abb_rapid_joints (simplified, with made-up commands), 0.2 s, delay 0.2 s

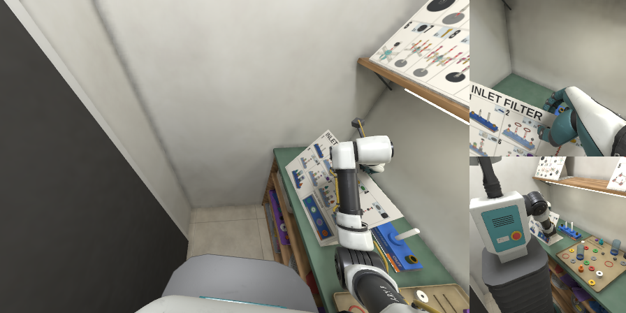R joints 23 21 105 -11 -99 78, 511 -421 253, 38 8 -92, 20 -98 0, 33, tips 15 23 124, 23 71 125, 6 71 125, -10 40 66, -21 39 60. Torso joints 442. Base. Head 5 47. Camera 71 3 724, 68 7 -73, 9 -100 0
MoveAbsJ [22.9,20.8,105.1,-11.1,-98.7,78.3], v10, fine, tool0;
g_MoveTo 32.7;
Set_thumb [15.2,23.3,124.3];
Set_index [23.3,70.7,125.3];
Set_middle [6.2,71.3,125.0];
Set_ring [-9.7,40.3,65.9];
Set_little [-20.9,38.8,59.5];
Set_torso [441.5];
Set_base [0.0,0.0,0.0];
Set_head [5.3,46.9];

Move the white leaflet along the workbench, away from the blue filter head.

g_MoveTo 20.4;
Set_thumb [15.3,29.6,124.3];
Set_index [23.3,62.5,125.4];
Set_middle [6.1,64.7,125.0];
Set_ring [-9.5,40.2,66.4];
Set_little [-20.6,38.8,59.5];
